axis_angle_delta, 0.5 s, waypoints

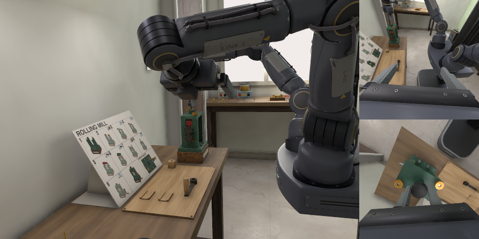R 557 -323 269, -1 0 -100, -57 82 0, 38. L 358 349 389, -15 -87 -47, -99 16 2, 110. Base. Camera 232 996 459, 28 -94 -19, -96 -27 -5

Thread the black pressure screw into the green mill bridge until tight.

right position: 0.1 0.0 -0.1; rotation: 0.02 -0.01 1.00 9.3; gripper: 4.8
left position: 0.0 0.0 0.0
base: 0.0 0.0 0.0
